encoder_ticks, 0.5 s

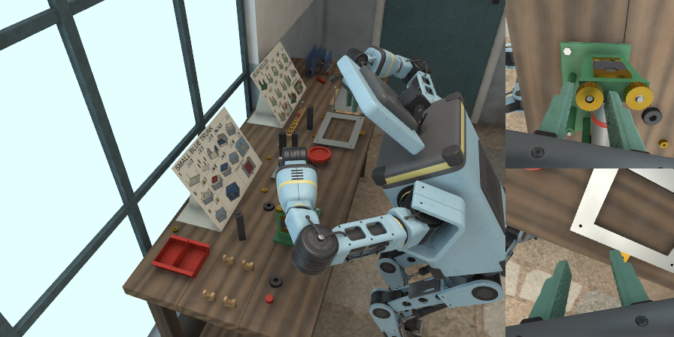R joints 154 79 -93 120 -70 110 8, 381 -392 206, 0 0 -100, 60 -80 0, 42. L joints 138 50 -88 118 105 -97 -32, 441 213 154, 0 0 -100, 98 -20 0, 34. Torso joints 319. Base. Camera 156 1114 1083, 33 -71 -62, -93 -37 -7
3798,2948,989,3418,1248,3301,2138,42,3619,2617,1047,3394,3244,943,1685,34,319,0,0,2048

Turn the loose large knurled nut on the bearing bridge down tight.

3795,2952,987,3421,1246,3295,2136,42,3662,2618,990,3395,3258,976,2456,34,321,0,0,2048
